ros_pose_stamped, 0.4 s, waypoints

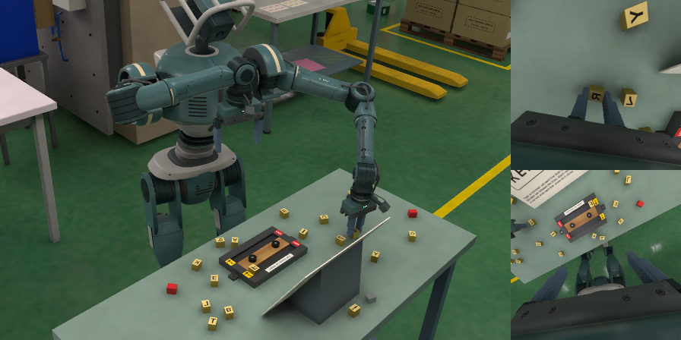R 349 -51 369, 0 0 -100, 0 -100 0, 110. L 471 319 27, 0 -1 -100, 6 -100 1, 25. Base. Camera 1587 -788 1163, -72 46 -52, 51 86 6
right_pose: {position: {x: 0.3491, y: -0.0508, z: 0.3689}, orientation: {x: -1.000, y: 0.000, z: 0.000, w: 0.000}}
right_gripper: {position: 0.1100}
left_pose: {position: {x: 0.4714, y: 0.3194, z: 0.0268}, orientation: {x: 0.999, y: 0.032, z: -0.002, w: 0.005}}
left_gripper: {position: 0.0252}
base: {forward: 0.0000, left: 0.0000, turn_left: 0.000}

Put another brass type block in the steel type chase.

right_pose: {position: {x: 0.3489, y: -0.0510, z: 0.3690}, orientation: {x: -1.000, y: 0.000, z: 0.000, w: 0.001}}
left_pose: {position: {x: 0.4718, y: 0.2952, z: 0.0709}, orientation: {x: 1.000, y: -0.016, z: -0.002, w: 0.005}}
left_gripper: {position: 0.0166}
base: {forward: 0.0005, left: 0.0007, turn_left: 0.000}
